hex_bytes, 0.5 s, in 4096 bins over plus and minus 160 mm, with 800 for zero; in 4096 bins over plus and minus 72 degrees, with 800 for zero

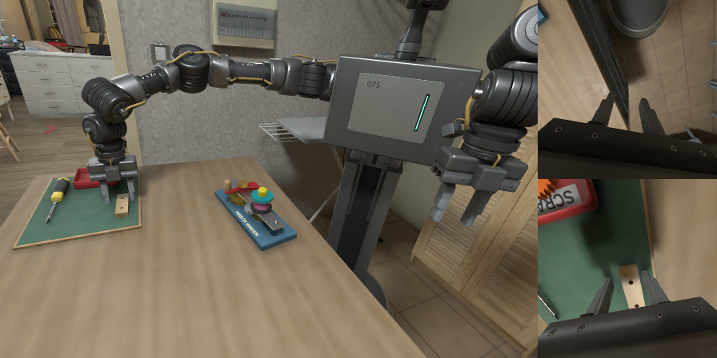R -390 437 643, 0 100 0, 92 0 40, 50. L 352 256 389, 0 100 0, 99 0 -17, 42. Base. Camera 462, 4 47 88, 100 -8 0

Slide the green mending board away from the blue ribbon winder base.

7B7A2244D8008008008BE8008008008008008009E7800800800
